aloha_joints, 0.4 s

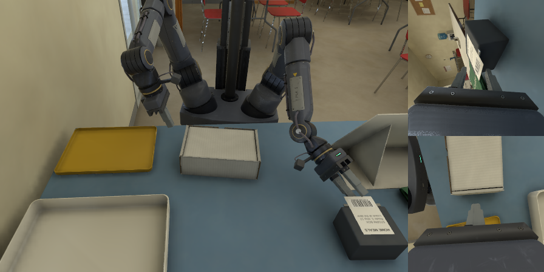R joints -17 20 -19 85 7 76 -95, 473 -192 146, -1 34 -94, 100 3 0, 0. L joints -26 45 -40 98 -120 35 44, 651 359 87, 73 59 -33, -38 -5 -92, 44. Torso joints 354. Base. Camera 1157 -13 665, -77 -8 -63, -11 99 1
[-0.462, 0.779, -0.702, 1.707, -2.103, 0.611, 0.776, 0.40, -0.289, 0.349, -0.334, 1.488, 0.116, 1.333, -1.652, 0.00, 0.354, 0.000, 0.000, 0.000]

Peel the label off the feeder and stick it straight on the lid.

[-0.452, 0.784, -0.697, 1.690, -2.098, 0.605, 0.770, 0.03, -0.290, 0.349, -0.334, 1.486, 0.116, 1.335, -1.651, 0.02, 0.353, 0.000, 0.000, 0.000]
